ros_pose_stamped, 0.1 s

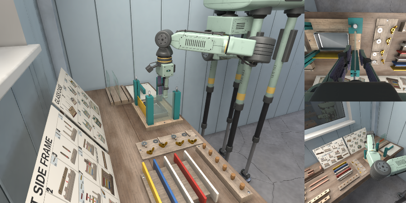R 598 146 896, 0 0 -100, 0 100 0, 22. Base. Camera 921 868 1252, -31 -84 -45, -94 35 -1
pose: {position: {x: 0.5979, y: 0.1461, z: 0.8957}, orientation: {x: 0.002, y: -1.000, z: -0.002, w: 0.001}}
gripper: {position: 0.0220}
base: {forward: 0.0000, left: 0.0000, turn_left: 0.000}

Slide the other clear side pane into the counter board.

pose: {position: {x: 0.6054, y: 0.1278, z: 0.9250}, orientation: {x: 0.030, y: -1.000, z: -0.002, w: 0.000}}
